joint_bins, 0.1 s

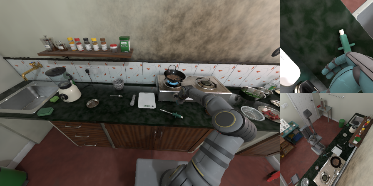R joints 52 44 52 87 137 -43 10, 614 -137 131, 88 0 -48, -48 -3 -88, 37, tips 13 14 104, 17 63 105, 4 64 105. Torso joints 516. Base. Head 3 41. Camera 24 162 697, 75 4 -66, 5 -100 0

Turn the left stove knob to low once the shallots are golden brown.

125 131 126 124 127 127 128 97 128 129 128 128 128 128 128 128 128 128 128 128 128 128 128
